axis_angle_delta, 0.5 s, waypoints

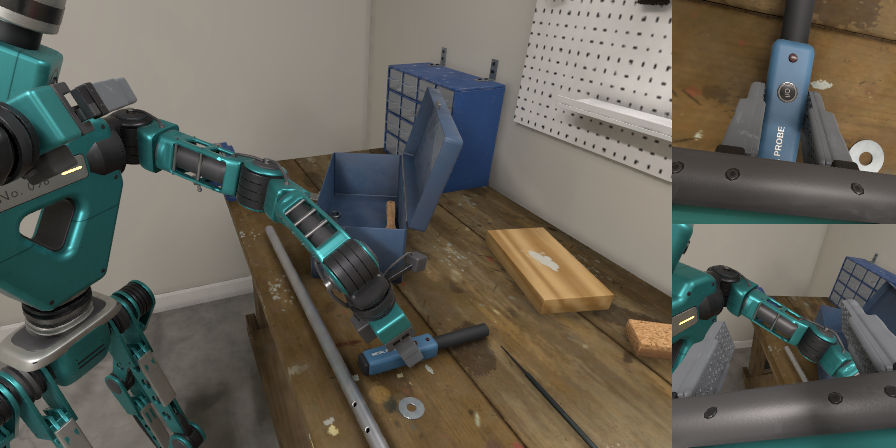R 325 -61 421, -38 92 -7, 84 37 39, 94. L 666 143 25, 34 34 -88, 71 -71 0, 34. Camera 787 -392 549, -37 80 -48, 91 42 0

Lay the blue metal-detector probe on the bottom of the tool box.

right position: 0.0 0.0 0.0
left position: 0.1 0.0 3.9; rotation: 0.01 0.04 -1.00 3.3; gripper: 2.8
